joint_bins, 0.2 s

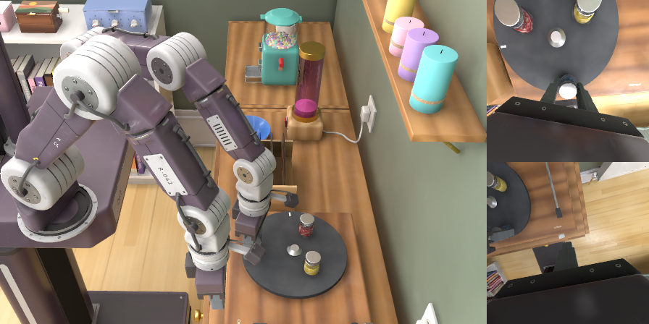R joints 22 28 124 3 25 -24, 364 -302 228, 5 0 -100, 0 -100 0, 0. L joints -37 65 74 0 41 18, 433 -93 121, 0 0 -100, -33 -95 0, 38. Torso joints 752. Camera 414 -832 1089, 0 73 -68, 100 1 1

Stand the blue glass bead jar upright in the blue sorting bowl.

128 128 128 128 128 128 0 128 119 132 128 133 128 67 128
